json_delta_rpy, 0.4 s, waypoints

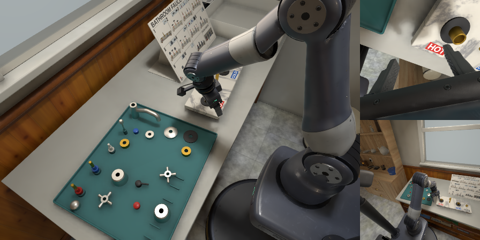R 425 -123 106, -21 -28 -94, 80 -60 1, 78. Base. Camera 250 404 749, 31 -50 -81, -86 -51 -2

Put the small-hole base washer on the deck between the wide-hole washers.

{"arm": {"position": {"x": 27.3, "y": 95.4, "z": -26.7}, "rotation": {"roll": -5.4, "pitch": 4.3, "yaw": 17.8}}, "base": {"forward": 0.0, "left": 0.1, "turn_left": 0.0}}
